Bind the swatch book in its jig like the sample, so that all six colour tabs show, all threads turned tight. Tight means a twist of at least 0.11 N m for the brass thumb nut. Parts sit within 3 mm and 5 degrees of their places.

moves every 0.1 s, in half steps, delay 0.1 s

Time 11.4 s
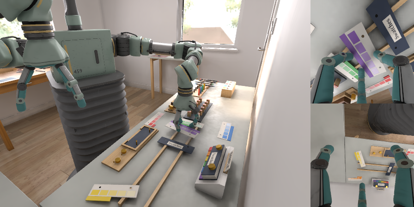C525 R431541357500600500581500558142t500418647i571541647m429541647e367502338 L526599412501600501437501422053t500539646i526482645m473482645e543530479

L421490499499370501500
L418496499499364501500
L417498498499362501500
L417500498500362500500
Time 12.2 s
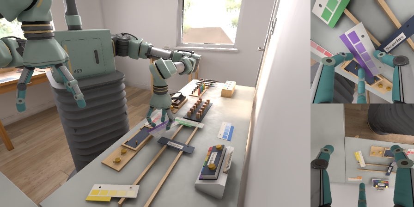C525 R431541357500600500581500558142t500418647i571541647m429541647e367502338 L500597411500600501572500431053t500539646i526482645m473482645e539544469

L487502501500476500500e492520491
L496500501500490500500
hold
hold
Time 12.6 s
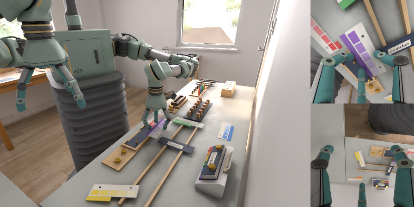C525 R431541357500600500581500558142t500418647i571541647m429541647e367502338 L496598411500600500586500449053t500539646i526482645m473482645e537548467

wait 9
L490500501
L476500498
L448502492
L424502485e477512439
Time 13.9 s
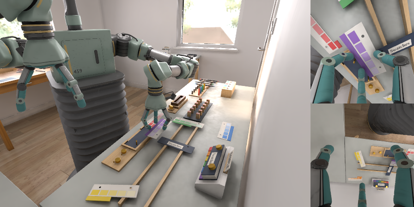C525 R431541357500600500581500558142t500418647i571541647m429541647e367502338 L495599411500600500586500449053t500539646i526482645m473482645e537548467

L407504482e468508422
L404504482e465506419
L422502487e469504435
L448502492e479500456
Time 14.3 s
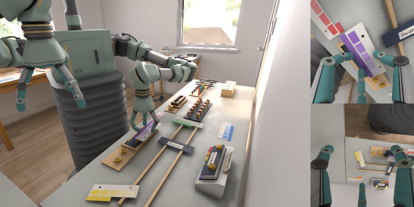C525 R431541357500600500581500558142t500418647i571541647m429541647e367502338 L481600408500600500586500449053t500539646i526482645m473482645e532550455

L475504497e490496479
L489506500e497496491
L499508501
L500510503
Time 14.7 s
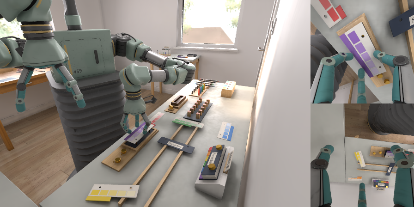C525 R431541357500600500581500558142t500418647i571541647m429541647e367502338 L474601407500600500586500449053t500539646i526482645m473482645e529550449

L500512503
L499514501
L499516501
L500516503
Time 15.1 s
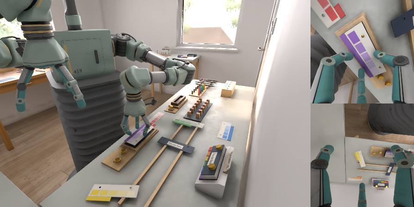C525 R431541357500600500581500558142t500418647i571541647m429541647e367502338 L474603407500600500586500449053t500539646i526482645m473482645e529551450

L500510503
L501504501499500499500
hold
L499498501
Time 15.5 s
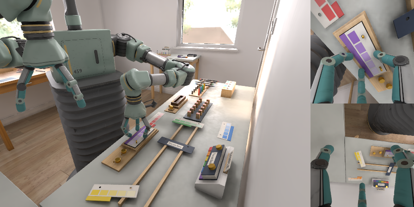C525 R431541357500600500581500558142t500418647i571541647m429541647e367502338 L474605407500600500586500449053t500539646i526482645m473482645e529552450

hold
hold
Lt500497500i502502500m498502501
Lt500504500i510498501m491498502
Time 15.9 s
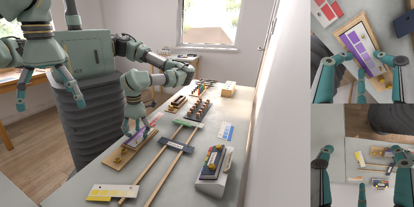C525 R431541357500600500581500558142t500418647i571541647m429541647e367502338 L474605407500600500586500449053t500539646i526482645m473482645e529552450

Lt500508500i515495501m486495502
Lt500509500i515494501m487494501
Li509495500
hold
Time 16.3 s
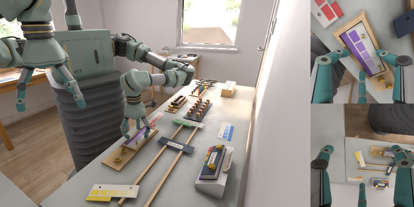C525 R431541357500600500581500558142t500418647i571541647m429541647e367502338 L474605407500600500586500449076t500547646i540478646m461477647e529552450

Li501499500
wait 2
L499494501
L499490501
L499484501
L500478503
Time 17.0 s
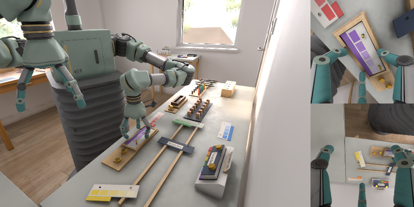C525 R431541357500600500581500558142t500418647i571541647m429541647e367502338 L474605407500600500586500449080t500548646i542476646m459476646e529552450

L503472503
L514466503
L532464505
L572470511
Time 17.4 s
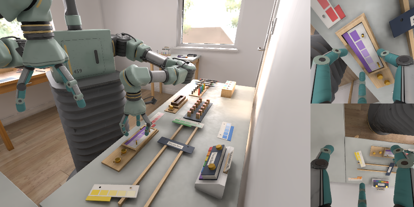C525 R431541357500600500581500558142t500418647i571541647m429541647e367502338 L475601407500600500586499449080t500548646i542476646m459476646e530549450

L612480517
L643490520500498500500
L654494523
L657496523
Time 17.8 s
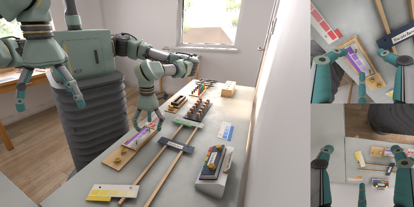C525 R431541357500600500581500558142t500418647i571541647m429541647e367502338 L491597409500600500586500449080t500548646i542476646m459476646e537543462

L657496523
L658496521
L658496521500498500500
L658498521
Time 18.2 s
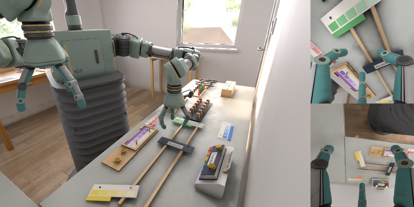C525 R431541357500600500581500558142t500418647i571541647m429541647e367502338 L518597412500600500586500450080t500548646i542476646m459476646e542538479

L657500523
L657502523
L655504521
L654508520
